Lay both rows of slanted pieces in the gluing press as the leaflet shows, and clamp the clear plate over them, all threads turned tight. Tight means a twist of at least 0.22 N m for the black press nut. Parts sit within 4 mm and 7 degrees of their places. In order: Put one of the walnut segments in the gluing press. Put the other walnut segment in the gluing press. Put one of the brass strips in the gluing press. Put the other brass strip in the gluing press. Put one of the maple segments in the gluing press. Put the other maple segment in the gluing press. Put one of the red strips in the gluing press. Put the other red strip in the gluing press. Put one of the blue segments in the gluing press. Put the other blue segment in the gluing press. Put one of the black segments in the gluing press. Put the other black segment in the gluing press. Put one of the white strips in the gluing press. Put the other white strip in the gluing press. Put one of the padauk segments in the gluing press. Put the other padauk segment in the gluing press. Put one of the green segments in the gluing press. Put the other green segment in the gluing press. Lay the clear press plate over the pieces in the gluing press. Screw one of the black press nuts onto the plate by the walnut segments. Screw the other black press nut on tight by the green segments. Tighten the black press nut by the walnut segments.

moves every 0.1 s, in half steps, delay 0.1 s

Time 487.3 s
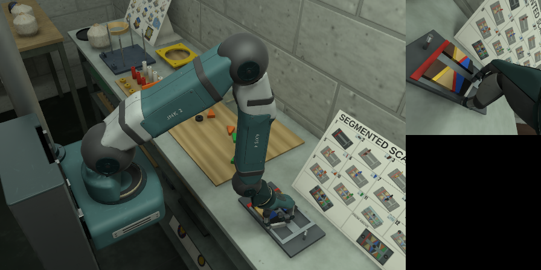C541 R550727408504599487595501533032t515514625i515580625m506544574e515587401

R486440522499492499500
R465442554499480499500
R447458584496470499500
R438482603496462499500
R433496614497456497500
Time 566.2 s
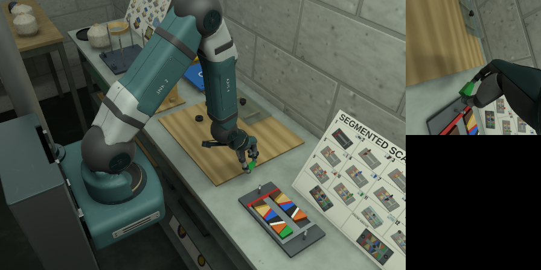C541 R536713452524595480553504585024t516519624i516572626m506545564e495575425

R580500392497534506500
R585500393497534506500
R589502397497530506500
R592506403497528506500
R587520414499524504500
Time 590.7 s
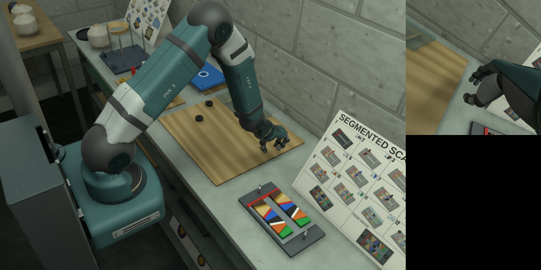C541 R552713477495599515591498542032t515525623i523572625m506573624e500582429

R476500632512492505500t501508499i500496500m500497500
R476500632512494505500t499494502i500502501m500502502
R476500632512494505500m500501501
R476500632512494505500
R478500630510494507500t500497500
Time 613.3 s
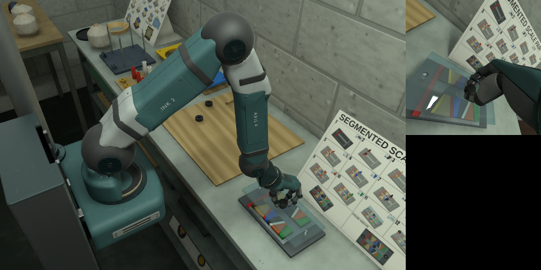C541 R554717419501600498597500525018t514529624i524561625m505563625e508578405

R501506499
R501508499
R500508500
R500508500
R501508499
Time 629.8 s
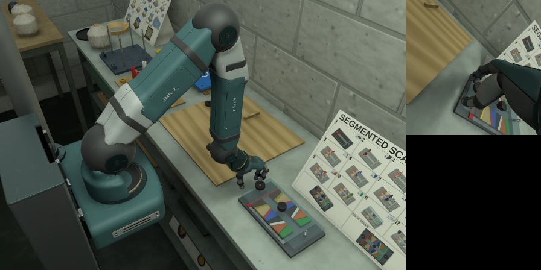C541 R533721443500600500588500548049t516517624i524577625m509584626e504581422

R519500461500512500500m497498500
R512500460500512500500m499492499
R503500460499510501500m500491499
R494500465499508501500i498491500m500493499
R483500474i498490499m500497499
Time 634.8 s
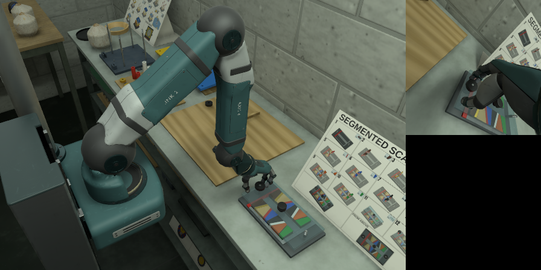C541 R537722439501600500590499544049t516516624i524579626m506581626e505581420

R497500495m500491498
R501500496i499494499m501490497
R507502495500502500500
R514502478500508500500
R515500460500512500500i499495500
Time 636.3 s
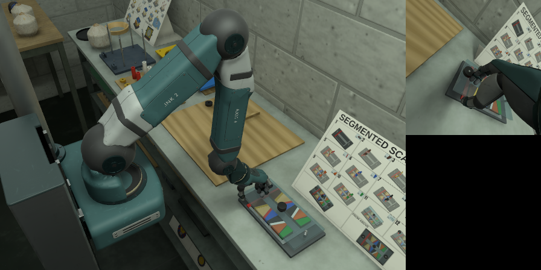C541 R532722431500600500592500539045t516517624i522576625m506577625e507581416

R482502541500488500500i502504500
R488502543500488500500i503506501
R498504541500488500500m502506502
R506504538499492501500i500501500m502510503
R516506530i499499500m502513504
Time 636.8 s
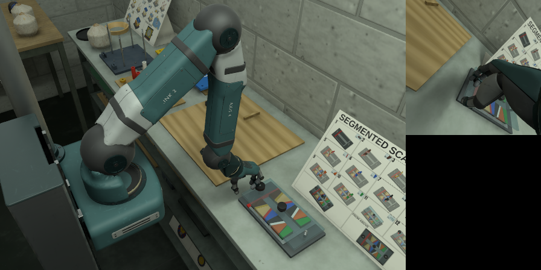C541 R528721439501600500588499547042t516517624i525579626m506568623e504581422

R524506521m501515504
R530506508500502500500m500517504
R534504495500506500500m500517503
R530502478500510503500
R524500470501510501500m498503500
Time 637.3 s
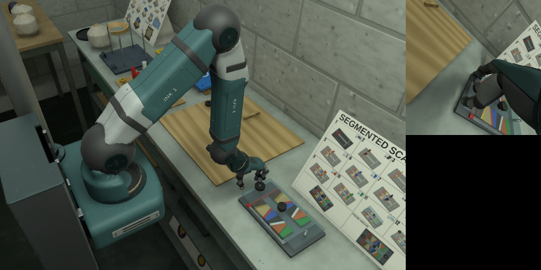C541 R533722443501600500588499548049t516517624i524578626m509584627e504582422

R513500479500506500500m498498500
R507500490m498494500
Ri498497500m499492499
Ri498496500m500493499
Ri498495499m500494498
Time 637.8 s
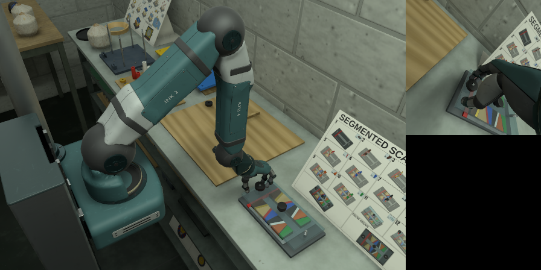C541 R537722439500600500590500544050t516516624i525580626m506583627e506582420

Rm500494498
Ri498495499m500493498
Ri498494499
Rm501493499
Rm501492499
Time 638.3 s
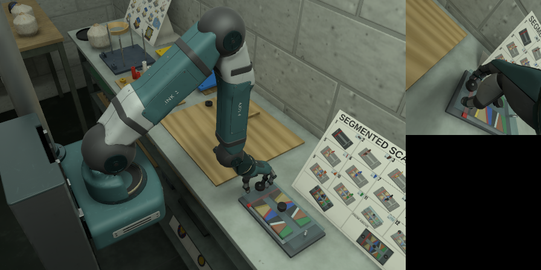C541 R537722439500600500590500544048t516516624i524579625m506580625e506582419

Ri498494500
R501498499m500492498
R504492501i498493500m500492498
R502466504
R492444515500496500500
R475448552500484500500i500499500m500498500
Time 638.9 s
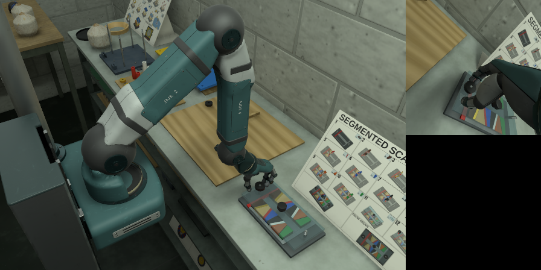C541 R538718440500600500590500544042t516516624i522573625m507573624e501576418

R459468594500472500500i501503500m500504501
R453486622500466500500i501505500m500505501
R448496630500466500500i501504500
R448500633501466501500
R448500636501468501500
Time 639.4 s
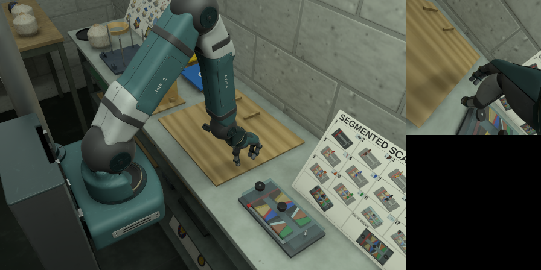C541 R528712463500600499577500564045t516517624i523577625m507576625e492574428

R450500637501470501500
R450500637501472501500
R452500637503474500500
R457500638503476500500
R458500640501478501500
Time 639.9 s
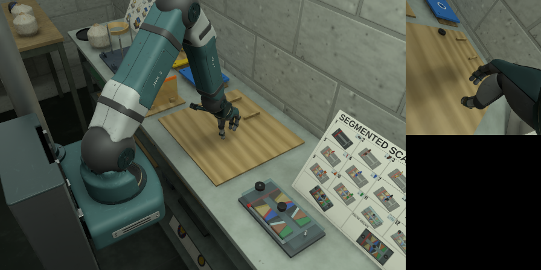C541 R516712499500600499557500582045t516517624i524577625m507577625e482579443

R461500640501480501500
R462500638503482500500
R465500638503484500500
R470500639501486501500
R472506639501488501500
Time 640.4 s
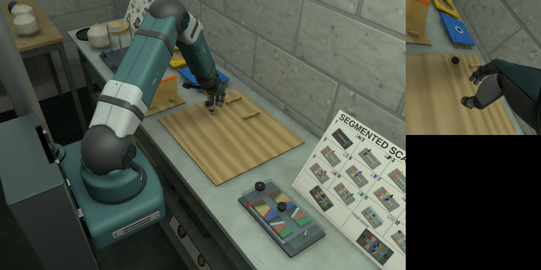C541 R507712536500600499541501591045t516517624i524577625m507577625e476591457

R476526626503490500500
R482546604503492500500
R490560566503494500500
R495562530
R498540509
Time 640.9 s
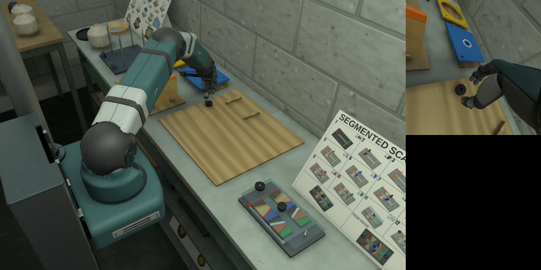C541 R502720565500600499533501594045t516517624i524577625m507577625e472616469

hold
R500502500
hold
hold
hold
hold
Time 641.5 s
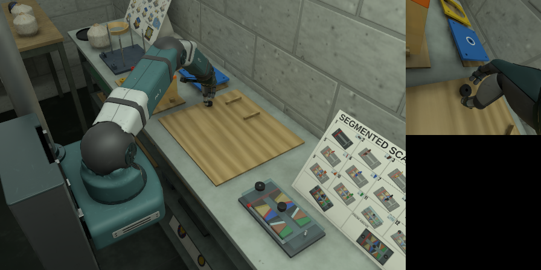C541 R501725566500600500533500594045t516517624i524577625m507577625e472621470

R500510500
R501520501
R501524501
R500522500
R500512500
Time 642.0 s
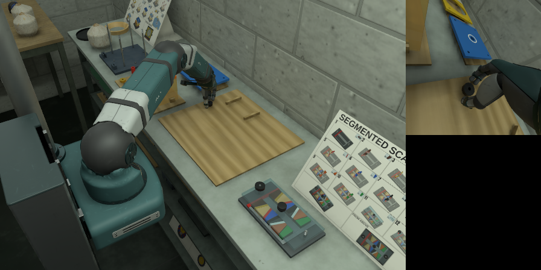C541 R502729566500600500533500594045t516517624i524577625m507577625e473624470

R500504500
hold
hold
Rt500506500i500494500m500495500
Rt500502500i500499500m499500500
Rt500506500i500498500m500498500
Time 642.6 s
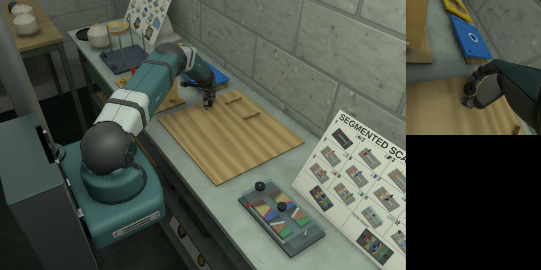C541 R501730566500600500533500594044t516517624i524576625m507576625e473626470

Ri500495500m500496500
Ri500495500
Rt499503500i500495500m500496500
Rt499503500i500495500m500496500
Rm500496500
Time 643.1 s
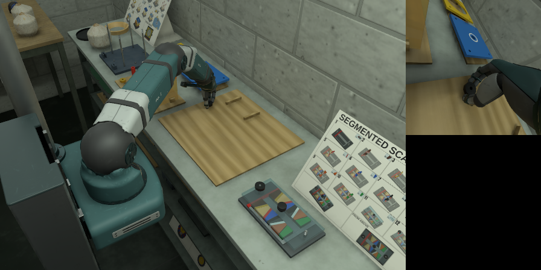C541 R501730566500600500533500594031t515524624i524570625m506570625e473626470

Rt500503500i500499500m500496500
Rt501502500i500499500m500500499
Rt501507499i500497499m500499499
Rt501510498i499495499m500498499
hold
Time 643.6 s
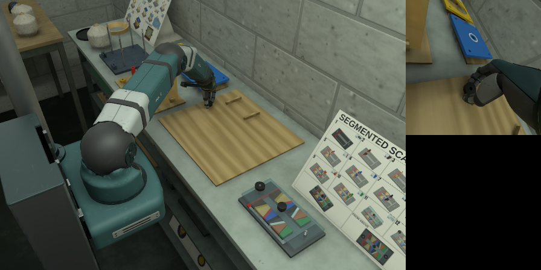C541 R501730566500600500533500594028t515525624i524568625m506568625e473626470

Rt501510498i499494499m500495499
Ri499493498
hold
hold
hold
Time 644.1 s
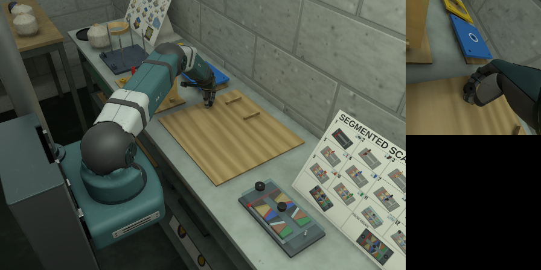C541 R501730566500600500533500594026t515526624i524567625m507567625e473626470

R501494499
R501470499
R503440494500500500500
R507418471500502500500
R515414444500504500500
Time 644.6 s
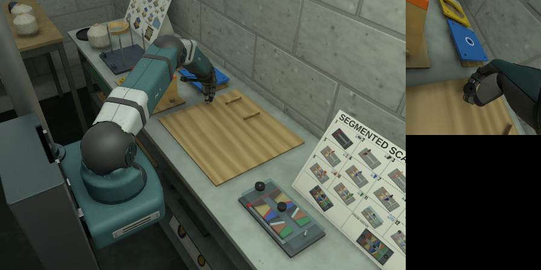C541 R502722565500600500533500594026t515526624i524567625m507567625e473620470

R525438412500508500500
R532472386499512501500
R538492373499514501500
R541498370499516501500
R541500370499516501500
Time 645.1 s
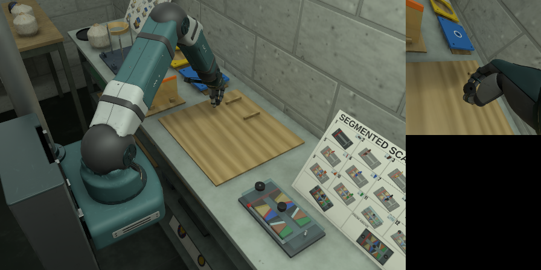C541 R509711538500600501542499591026t515526624i523567625m507567625e476594459

R542500372497518500500
R547502370497520500500
R548502371497522500500
R548502371499522501500
R551500371500524500500
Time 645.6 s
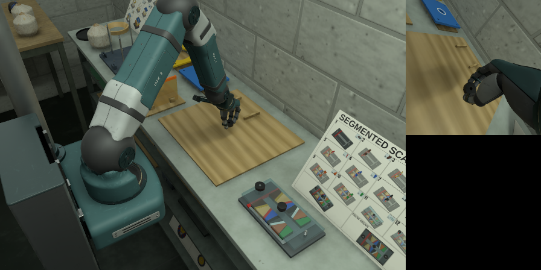C541 R520711504500600501558500581026t515526624i523567625m507567625e483581446

R551500371499526499500
R554502371497526500500
R554502371497528500500
R555500372500530500500
R556500371500532500500
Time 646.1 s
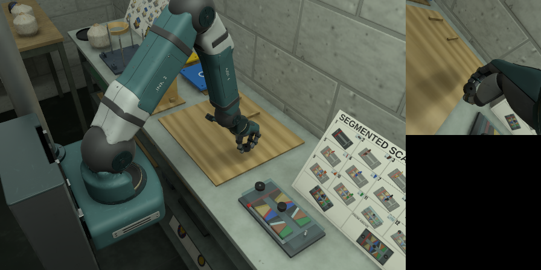C541 R533711471500600501576500564026t515526624i523567625m507567625e491575432

R558502369500532500500
R559502371499534499500
R559500371497534500500
R559500371497534500500
R559502371499534499500
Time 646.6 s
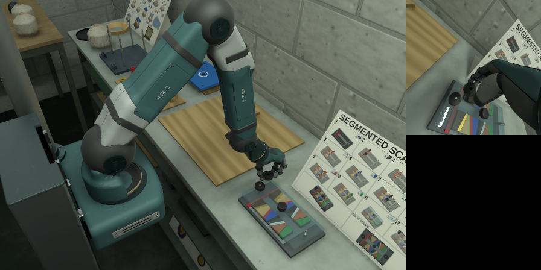C541 R547711438500600501592500538026t515526624i523567625m507567625e500574415

R562502370499534499500
R564502372500532500500
R561504378499530499500
R555510388499526499500
R539524414499520501500
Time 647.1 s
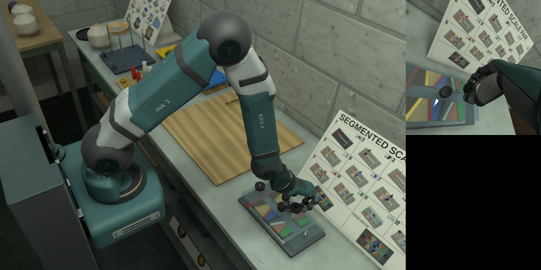C541 R563712407500600501600500510026t515526624i523567625m507567625e506575398

R525536445500512500500
R513528471499506499500
R506510487
Rt502509498i500495499m500497500
Rt501507499i500496500m500498500
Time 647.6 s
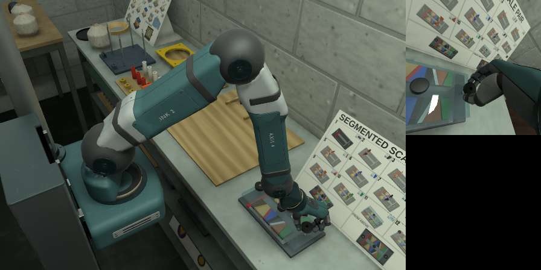C541 R568717397500600500600500502026t515526624i524567625m507567625e512581392

hold
Ri499495499
Rt501507498
hold
hold
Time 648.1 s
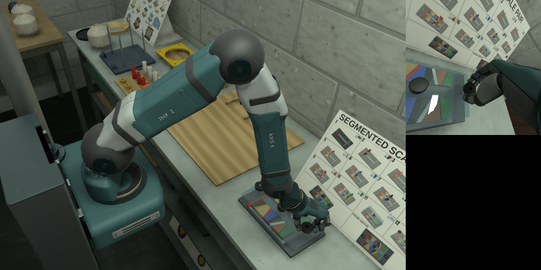C541 R568717396500600500600500502027t515525624i524567626m507567625e512581391

R500504500
R501508501
R501508501
Rt501508499
R499504501
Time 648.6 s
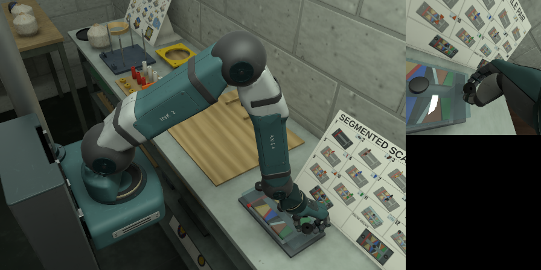C541 R568718397500600500600500502027t515525624i524567626m507567625e512582392

R499504501
R500506500t501509498m499497499
R500506500
hold
Rm500497499
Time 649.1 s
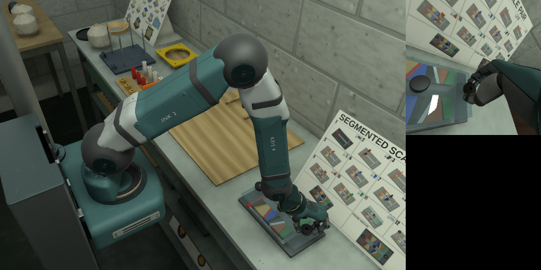C541 R568720397500600500600500502026t515526624i524568626m506567625e513583392

Ri499494499
hold
hold
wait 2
R501504499
R501508499
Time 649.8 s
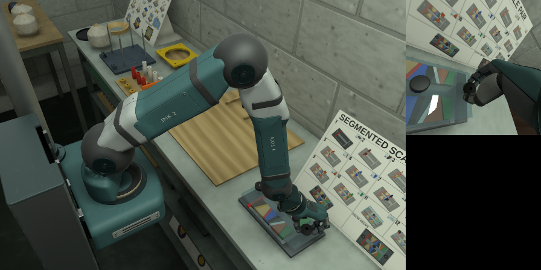C541 R568720397500600500600500502026t515526624i524568626m506567625e513583392

R500510500
R500510500
hold
Rt501510498i499494498
hold
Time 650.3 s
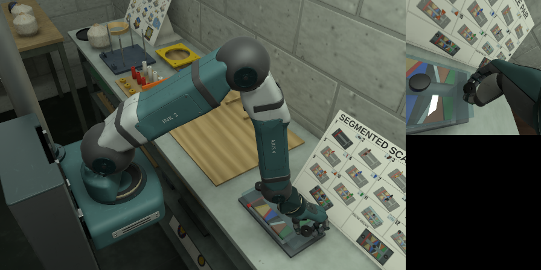C541 R568722397500600500600500502026t515526624i524567625m506567625e514585392

hold
R494498500t501505499i500497500m500499500
R487496499t500499500i500500501m500500501
R484496499t500497500i500501500m500502500
R481498497t500494500i499502499m500503499
R479500484499504501500t500490500i499507498m500507498
R478500470500508500500t500492500i499505498m500506498
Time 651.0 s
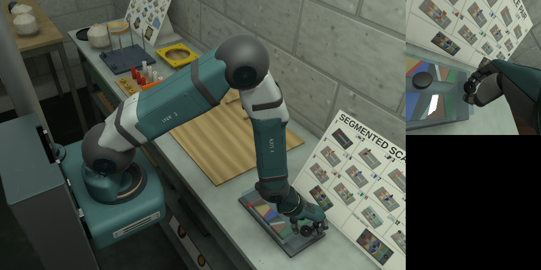C541 R566721396501600500600499502037t515523624i525576626m506574626e514583391

R478500467500508500500m500505499
R477502474499506501500i499496499m500502500
R474500484i499493500
R471500496i499492500m500499501
R472500507500498500500i499492500
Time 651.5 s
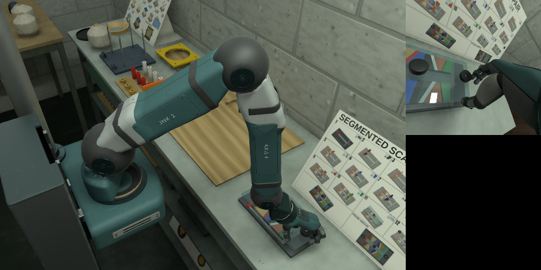C541 R561721390500600500600500497050t515516624i524583625m506578625e513582388

R476500518500496500500i500492499
R483500531500492500500i501494500
R490502542499490501500
R500502545500488503500i502502501
R507502544500490500500i502504501m501501500
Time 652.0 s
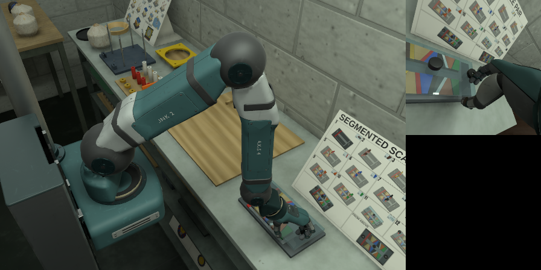C541 R555721395501600500600499501043t515516624i522571624m505576625e512582391

R514504542500490500500i501504500m502506501
R520506534m502510502
R527506521500496503500m502513503
R530506511m502515504
R530506497501502501500m501518504
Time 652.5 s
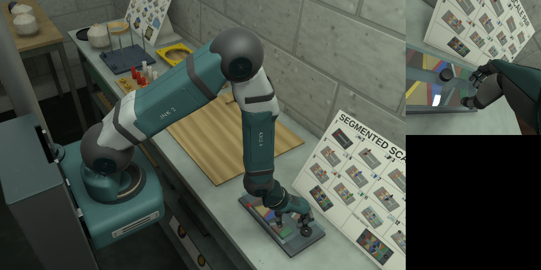C541 R558720402501600500600499508041t515516624i524577625m507568622e512582395

R526506483501506501500m500518504
R517502469500508500500m499510501
R508500461500508500500m498503501
R501500460500510500500m498495499
R496500459500510500500i499499500m499491499
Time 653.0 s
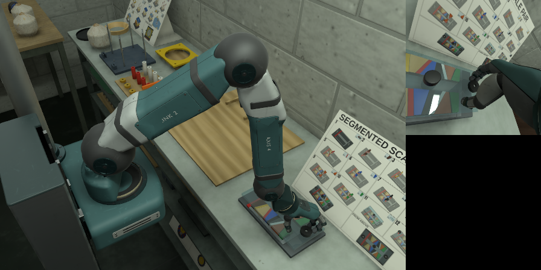C541 R564721398500600500600500503052t515516624i525579625m508587626e514583392

R486500461500508500500i498495500
R478502470499506501500i497493500
R474502484i498491500m500498500
R471500496i499491500
R472500507i500492500
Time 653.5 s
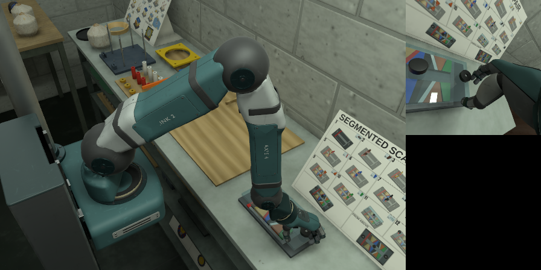C541 R561721390500600500600500497049t515516624i523581625m507578625e513583388

R476500518500496500500
R482500532500492500500
R490500542500490500500
R500502545500488500500i502503500
R507502544500490500500i502504500
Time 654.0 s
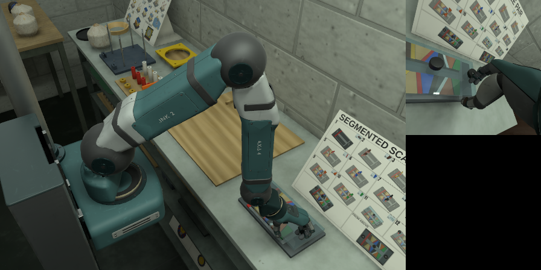C541 R555721395500600500600500501042t515516624i522571625m506576625e512582391

R514504539500490500500i501504500m502507501
R522504533i500503500m502510502
R527504521500496503500m501513503
R532506510i500502500m501515504
R530506497501502501500i500501500m500517504
